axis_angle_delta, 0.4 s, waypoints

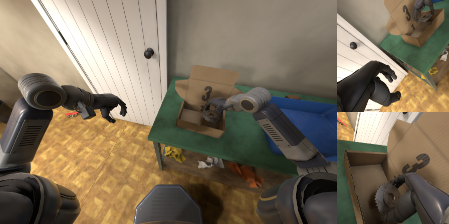R 481 -231 86, 0 0 -100, 94 34 0, 76, tips 14 1 124, 24 92 125, 6 90 125, -10 43 56, -22 42 51. L 401 215 174, 0 0 -100, -82 57 0, 31, tips 15 -23 125, 24 -69 125, 7 -70 126, -10 -40 66, -22 -39 59. Base. Head 0 50. Camera 110 0 552, 64 0 -77, 0 -100 0

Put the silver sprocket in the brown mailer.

right position: 0.0 0.0 -5.5; rotation: -0.36 -0.93 0.13 0.1; gripper: 6.1; thumb: 0.2 3.7 -0.4; index: -0.2 -2.1 -0.1; middle: -0.1 -1.7 -0.2; ring: 0.0 0.0 0.0; little: 0.1 0.0 0.0
left position: 0.0 0.0 0.0; gripper: 3.1; thumb: 0.0 0.0 0.0; index: 0.0 0.0 0.0; middle: 0.0 0.0 0.0; ring: 0.0 0.0 0.0; little: 0.0 0.0 0.0
base: 0.0 0.0 0.0
